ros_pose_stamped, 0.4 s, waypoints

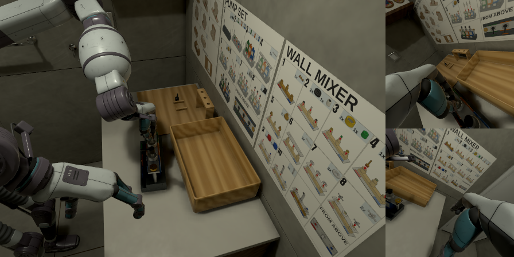R 612 -354 1210, 1 0 -100, 100 0 1, 119, tips 21 -14 152, 30 130 154, 6 130 154. L 692 15 1079, 5 1 -100, -29 -96 -2, 6, tips 27 -38 153, 30 -73 155, 9 -56 79. Camera 765 -637 1711, 10 72 -69, 99 -11 2
right_pose: {position: {x: 0.6121, y: -0.3541, z: 1.2098}, orientation: {x: 0.707, y: 0.707, z: 0.003, w: 0.002}}
right_gripper: {position: 0.1190}
right_thumb: {thumb_x: 0.0213, thumb_y: -0.0137, thumb_z: 0.1519}
right_index: {index_x: 0.0299, index_y: 0.1297, index_z: 0.1536}
right_middle: {middle_x: 0.0058, middle_y: 0.1303, middle_z: 0.1545}
left_pose: {position: {x: 0.6920, y: 0.0150, z: 1.0791}, orientation: {x: -0.988, y: 0.149, z: -0.025, w: 0.007}}
left_gripper: {position: 0.0062}
left_thumb: {thumb_x: 0.0274, thumb_y: -0.0382, thumb_z: 0.1530}
left_index: {index_x: 0.0297, index_y: -0.0734, index_z: 0.1552}
left_middle: {middle_x: 0.0085, middle_y: -0.0562, middle_z: 0.0786}

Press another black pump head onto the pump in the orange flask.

right_pose: {position: {x: 0.6127, y: -0.3540, z: 1.2094}, orientation: {x: 0.707, y: 0.708, z: 0.003, w: 0.001}}
right_thumb: {thumb_x: 0.0212, thumb_y: -0.0135, thumb_z: 0.1519}
right_index: {index_x: 0.0300, index_y: 0.1295, index_z: 0.1536}
right_middle: {middle_x: 0.0057, middle_y: 0.1302, middle_z: 0.1545}
left_pose: {position: {x: 0.6898, y: 0.0165, z: 1.0770}, orientation: {x: -0.988, y: 0.149, z: -0.025, w: 0.007}}
left_gripper: {position: 0.0000}
left_thumb: {thumb_x: 0.0307, thumb_y: -0.0653, thumb_z: 0.1438}
left_index: {index_x: 0.0290, index_y: -0.0463, index_z: 0.1433}
left_middle: {middle_x: 0.0086, middle_y: -0.0561, middle_z: 0.0783}
